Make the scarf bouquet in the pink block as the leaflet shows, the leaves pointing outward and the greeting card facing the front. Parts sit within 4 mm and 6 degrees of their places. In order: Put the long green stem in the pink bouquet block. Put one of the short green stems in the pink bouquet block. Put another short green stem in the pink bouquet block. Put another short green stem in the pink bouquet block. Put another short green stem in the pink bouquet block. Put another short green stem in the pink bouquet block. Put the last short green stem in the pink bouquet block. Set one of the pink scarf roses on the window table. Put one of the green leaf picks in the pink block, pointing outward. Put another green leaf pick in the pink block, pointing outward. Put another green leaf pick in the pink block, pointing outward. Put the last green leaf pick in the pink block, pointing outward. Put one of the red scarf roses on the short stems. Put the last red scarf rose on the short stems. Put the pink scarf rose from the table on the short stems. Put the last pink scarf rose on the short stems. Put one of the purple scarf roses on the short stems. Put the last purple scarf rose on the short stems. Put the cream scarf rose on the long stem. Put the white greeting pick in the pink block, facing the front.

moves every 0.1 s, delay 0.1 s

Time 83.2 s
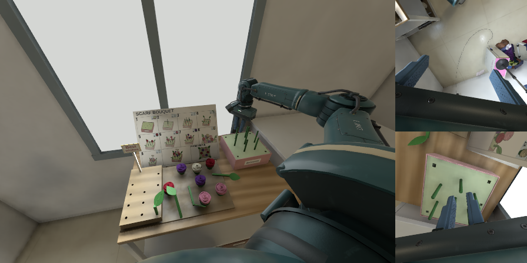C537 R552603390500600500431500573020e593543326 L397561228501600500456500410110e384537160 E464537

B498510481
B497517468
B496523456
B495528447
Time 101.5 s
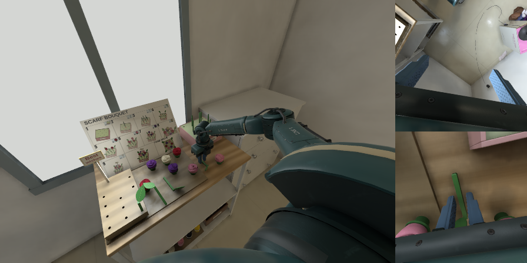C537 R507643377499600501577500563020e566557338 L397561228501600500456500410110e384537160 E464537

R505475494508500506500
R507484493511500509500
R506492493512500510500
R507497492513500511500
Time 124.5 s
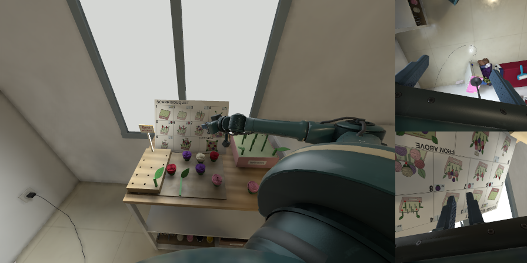C537 R510600395448551569420501440020e601556317 L397561228501600500456500410110e384537160 E464537

B490476541
B492479536
B493483529
B495487522
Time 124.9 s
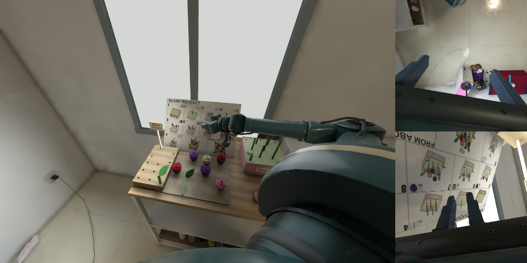C537 R510600395448551569420500440020e600556317 L397561228501600500456500410110e384537160 E464537

B496492514
B498496507
hold
hold
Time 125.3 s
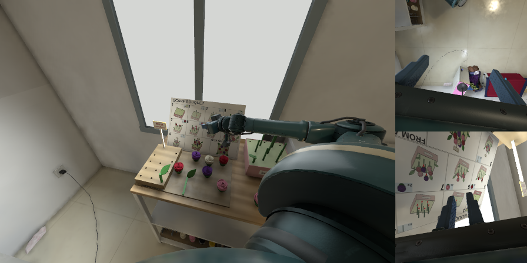C537 R510600395448551569420500440020e601556317 L397561228501600500456500410110e384537160 E464537

hold
hold
R499499498500500500503
R491497490499501500500
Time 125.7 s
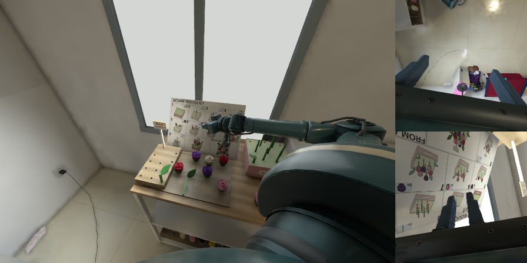C537 R510600394448551569420500440023e601556317 L397561228501600500456500410110e384537160 E464537

R483496481498502500500
R476499472494506499500
R472504467491510498500
R471507465489512498500
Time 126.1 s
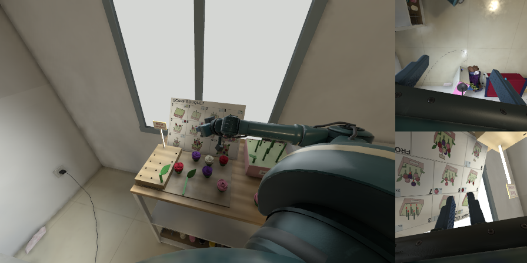C537 R500600383455557569415497447023e595565319 L397561228501600500456500410110e384537160 E464537

R472508465489513498500
R472509466489514498500
R472510466489514498500
R473509465490515498500
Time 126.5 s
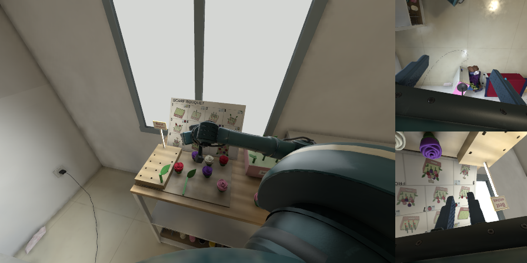C537 R488603368471570565406492467023e577581324 L397561228501600500456500410110e384537160 E464537

R473509465490515497500e447517511
R473509465491515497500e447503515
R473509465492516497500e448496514
R473510465492516497500e447493511
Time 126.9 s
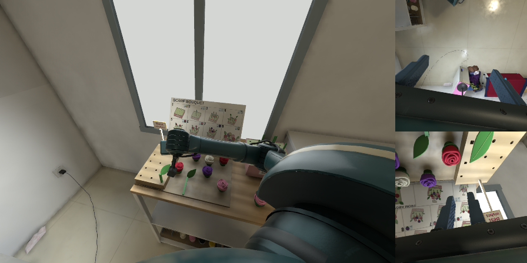C537 R476607352489579560401492491023e553585329 L397561228501600500456500410110e384536160 E464537

R473511465492516497500e447491507
R473513466492516497500e448490503
R472515468493515497500e451483503
R475520474495511497500e460483501
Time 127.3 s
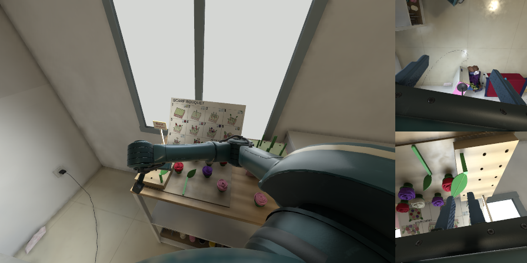C537 R463613337506586551401498515023e530579331 L397561228501600500456500410110e384536160 E464537

R480523482497507498500e472489498
R489523493e487492500
R497519503e498492504
R500511505500500501500
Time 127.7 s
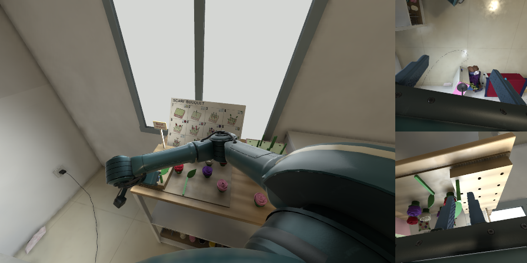C537 R458623333511586549402500522023e523575332 L397561228501600500456500410110e384537160 E464537

hold
R500501500
hold
R501501501
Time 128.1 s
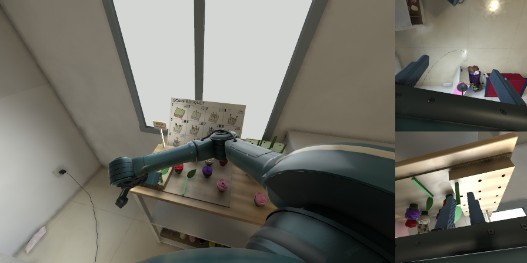C537 R458624334511586549402500522023e523575332 L397561228501600500456500410110e384537160 E464537

R505504504499500501500e506495504
R509509508e511491508
R509514511499501502500e510490508
R506518511e508492506
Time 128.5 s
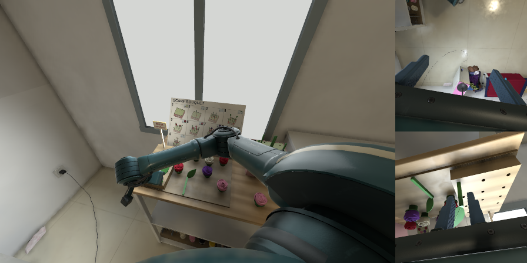C537 R461627337510587548403498522023e526572334 L397561228501600500456500410110e384537160 E464537

R503516509499500501500
R502512507
R501506504
R500502501
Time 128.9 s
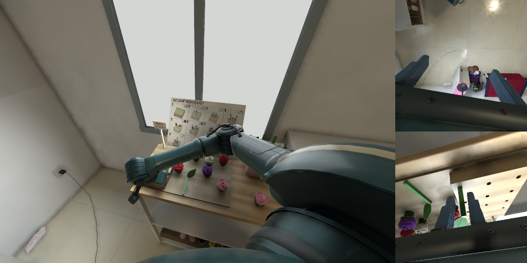C537 R462633340509588547403498522023e528572335 L397561228501600500456500410110e384536160 E464537

hold
R500500499500500500477
hold
hold
hold
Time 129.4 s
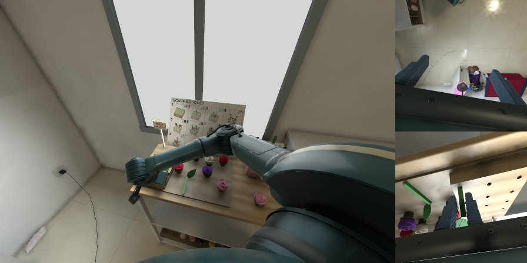C537 R462633340509588547403498522008e528572335 L397561228501600500456500410110e384536160 E464537

hold
hold
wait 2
R500485500
R502469500
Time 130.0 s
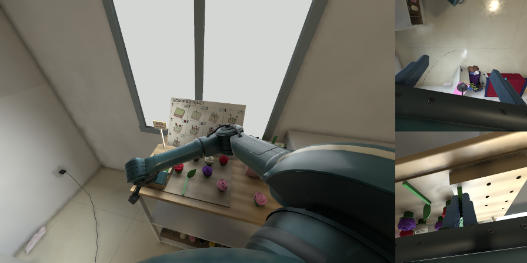C537 R462631339509588547403498522007e528571335 L397561228501600500456500410110e384536160 E464537

R508458503e507471512
R518458507e516467514
R531464511e532476512
R542474515
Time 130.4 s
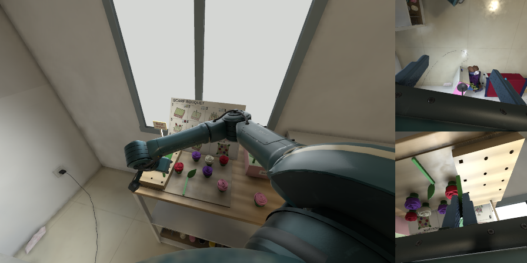C537 R470613342509588547403497522007e536559340 L397561228501600500456500410110e384537160 E464537

R548481517
R549485518
R550488518500500499500
R550489517
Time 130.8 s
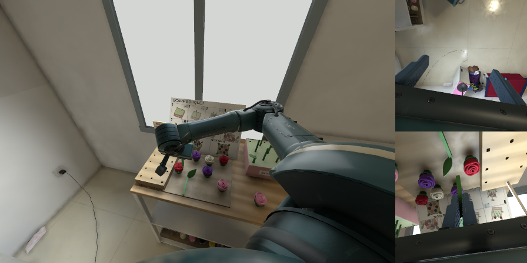C537 R491606350509588547402498522007e560553341 L397561228501600500456500410110e384537160 E464537

R551489518
R550490518
R550490518501499499500
R550490517
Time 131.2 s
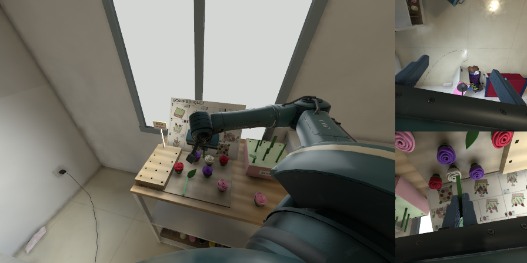C537 R514601358509587548402498521007e584548332 L397561228501600500456500410110e384537160 E464537

R551490518
R551490518
R551491517
R550491517
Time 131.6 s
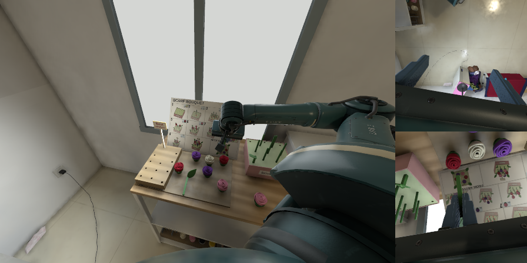C537 R536597366509587548402499521007e603542317 L397561228501600500456500410110e384537160 E464537

R550490518
R551490518500500499500
R551490517
R550490517501499500500
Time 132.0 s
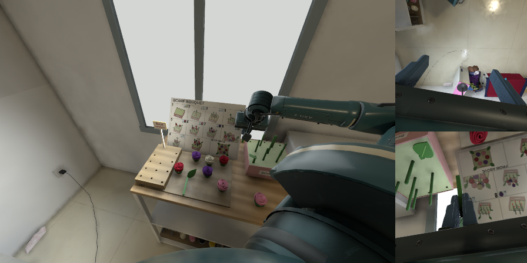C537 R559593374510587548402499521007e613538302 L397561228501600500456500410110e384537160 E464537

R550490517
R551490518e509499479
R551491518500500499500
R550494517
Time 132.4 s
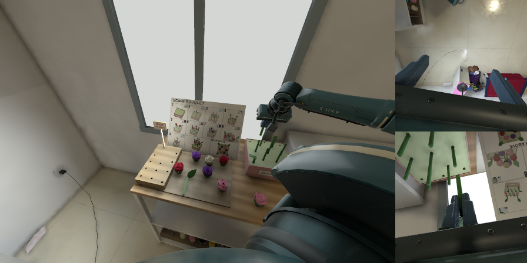C537 R581589382509587549402499520007e618536292 L397561228501600500456500410110e384537160 E464537

R550500517
R550507517
R545520516501499499500e500504501
R538531513
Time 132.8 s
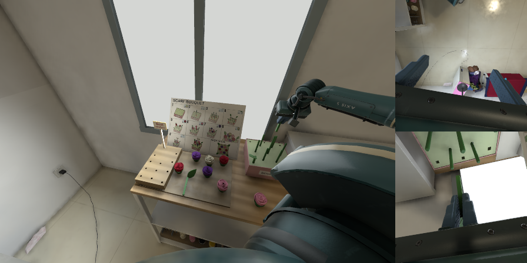C537 R603592389509587549402500519007e618536290 L397561228501600500456500410110e384537160 E464537

R525537509
R513539505
R505534502
R501525500
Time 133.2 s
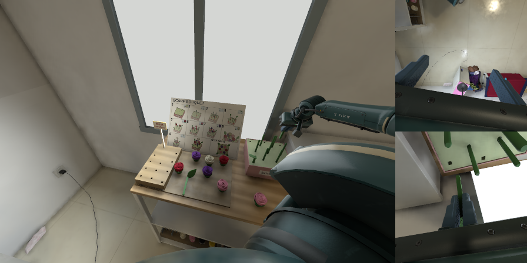C537 R611608392510587549402500519007e617537294 L397561228501600500456500410110e384537160 E464537

R499514499
hold
R500500500
hold
R500500500
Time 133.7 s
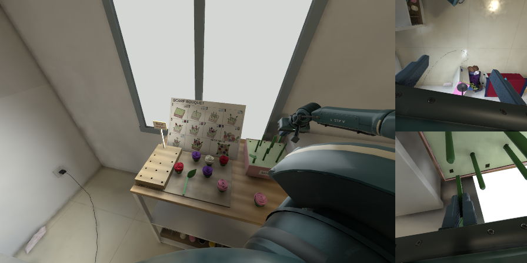C537 R611612392510587549402500519007e616537295 L397561228501600500456500410110e384536160 E464537

R503501499
R506502497
R507503496
R506503497
hold
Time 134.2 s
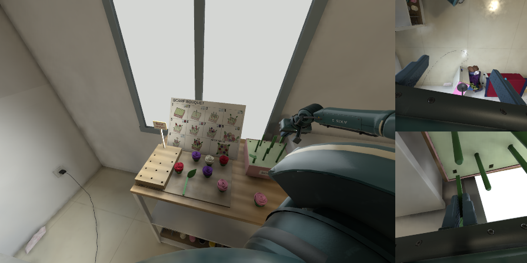C537 R613613390510587549402500519007e617537294 L397561228501600500456500410110e384536160 E464537

hold
hold
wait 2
R499500499
hold
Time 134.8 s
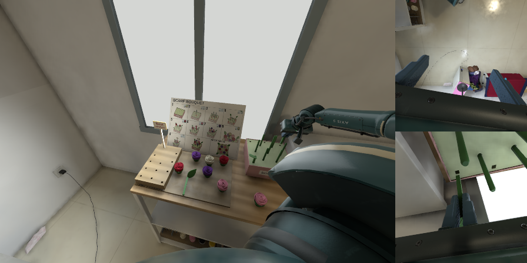C537 R613613390509587549402500519007e617537294 L397561228501600500456500410110e384536160 E464537

R500499500
hold
hold
R500504500
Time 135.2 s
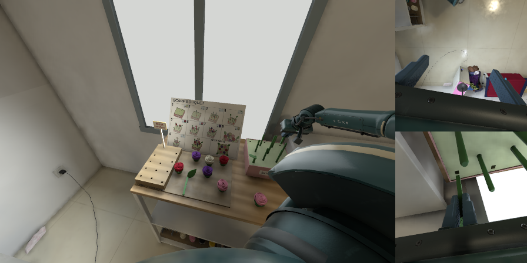C537 R613613390509587549402500519007e617537294 L397561228501600500456500410110e384536160 E464537

R501507500
R501509500
R501511500
R500514500
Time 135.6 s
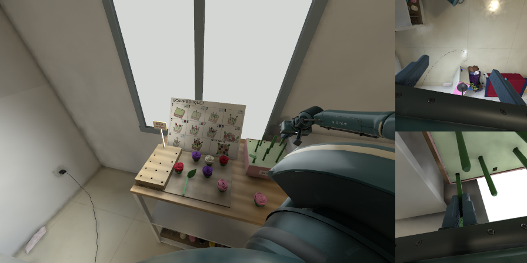C537 R613616390509587549402500519007e616537295 L397561228501600500456500410110e384536160 E464537

R500518500
R500520500
R500519500
R500515500
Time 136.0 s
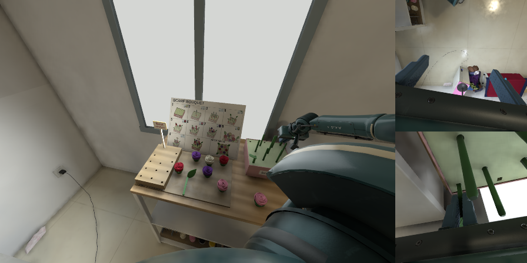C537 R613624390509587549402500519007e615538299 L397561228501600500456500410110e384536160 E464537

R500510500
hold
hold
hold
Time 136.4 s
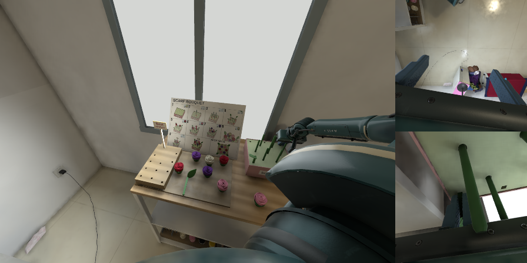C537 R614627390509586549402500519007e614538300 L397561228501600500456500410110e384537160 E464537

R500502500500500500513
hold
hold
hold
hold
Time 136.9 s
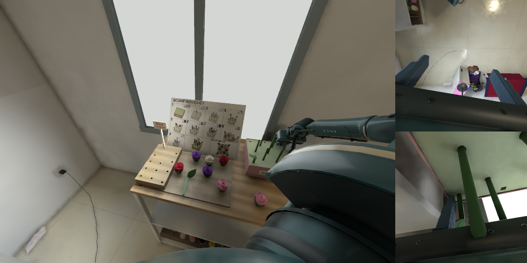C537 R613628390509586549402500519020e614538300 L397561228501600500456500410110e384536160 E464537

hold
R500487492e507499486
R498472484e512495473
R496461478499500500503e513491465
R495456476498500500500
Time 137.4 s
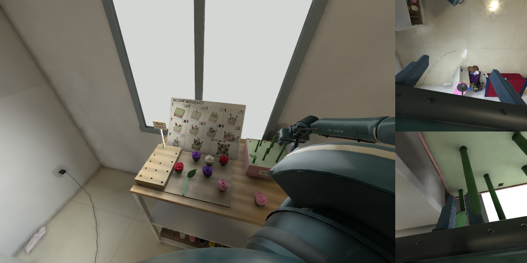C537 R613619385510586549402500519020e618536290 L397561228501600500456500410110e384537160 E464537

R494452477495500501500
R492452478493499502500
R480462481491499502500e502495489
R465476485490499502500e499499504
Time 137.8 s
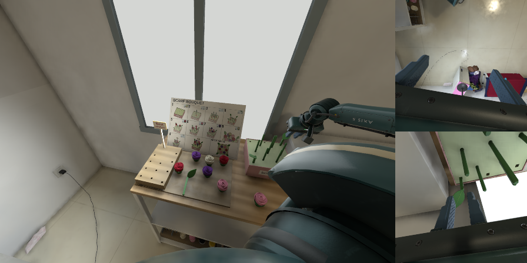C537 R610599375509590543402500519023e621532280 L397561228501600500456500410110e384536160 E464537

R453492488489499502500e496500517
R447505489489500502500e494501524
R445512489489500502500e492504529
R445514489489499502500e490508532
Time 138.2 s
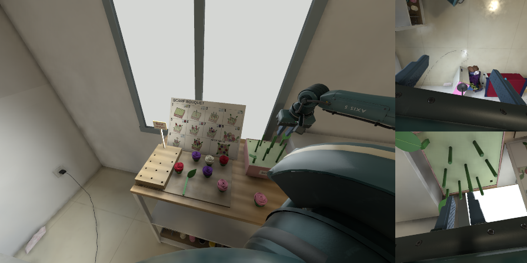C537 R589596370506596528402501518023e618533289 L397561228501600500456500410110e384536160 E464537

R445515490489499502500e488510534
R446515490490500502500e485511535
R446516490490500502500
R447516490490499502500
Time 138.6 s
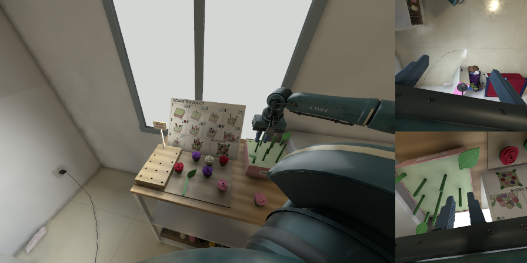C537 R565603365503599512402501518023e612538305 L397561228501600500456500410110e384537160 E464537

R447515490490499502500
R447515489489500502500
R447515489489500502500
R447515490490499502500
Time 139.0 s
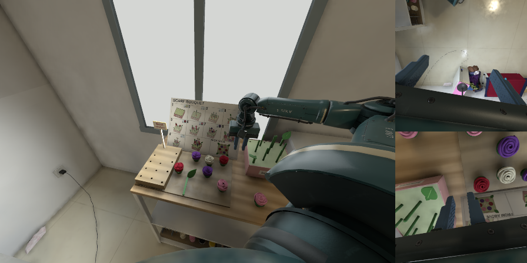C537 R541610360501600496401501517023e599545320 L397561228501600500456500410110e384537160 E464537

R446515490490499503500
R447515490490500503500
R447516489490500502500e459514524
R448517489490499502500
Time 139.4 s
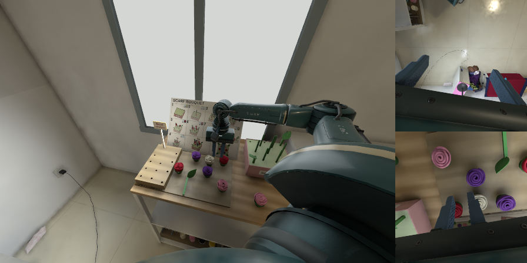C537 R518617356497598480401501516023e582553333 L397561228501600500456500410110e384537160 E464537

R449518489491499502500
R451522488493500502500
R458525488495500502500
R468527488
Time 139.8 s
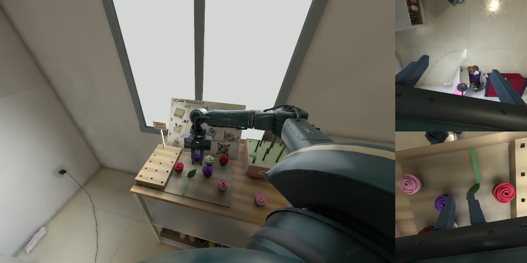C537 R495626350495594468401500515023e564561338 L397561228501600500456500410110e384537160 E464537

R481525490
R492521492500500500500
R498512496
R500504499
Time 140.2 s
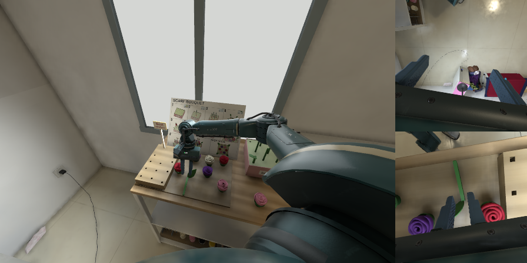C537 R488636346495594466401500515023e558565338 L397561228501600500456500410110e384537160 E464537

R500500500
hold
R500502499
R500510495
R500519492
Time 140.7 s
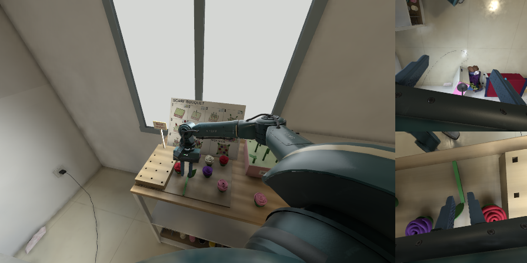C537 R488637346495594466401500515023e559566338 L397561228501600500456500410110e384537160 E464537

R499522491
R499519493
R500511496
hold
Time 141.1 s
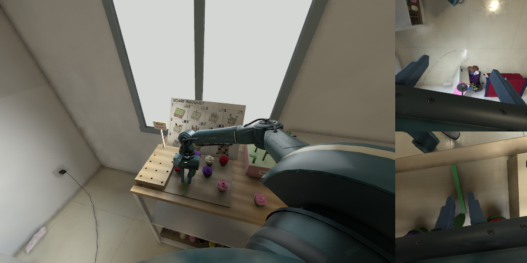C537 R488646342495594466401500515023e558569337 L397561228501600500456500410110e384537160 E464537

hold
R500501500500500500477
hold
hold
